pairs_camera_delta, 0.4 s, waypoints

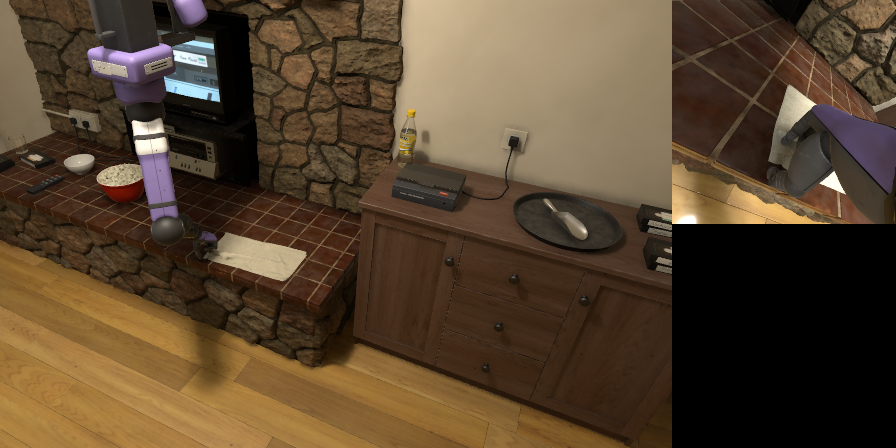R -548 122 1956, -7 86 51, 52 -41 75, 20, tips 15 21 121, 15 74 123, 6 36 86, -9 31 77, -19 33 70. Base. Camera 1241, 3 -83 -56

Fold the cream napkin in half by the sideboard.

position x=+0 y=-15 z=-9 rotation rx=+0.0 ry=-0.2 rz=-0.1 grip=-1 thumb thumb_x=+0 thumb_y=+0 thumb_z=+0 index index_x=+0 index_y=+0 index_z=+0 ring ring_x=+0 ring_y=+0 ring_z=+0 little little_x=+1 little_y=+0 little_z=+0
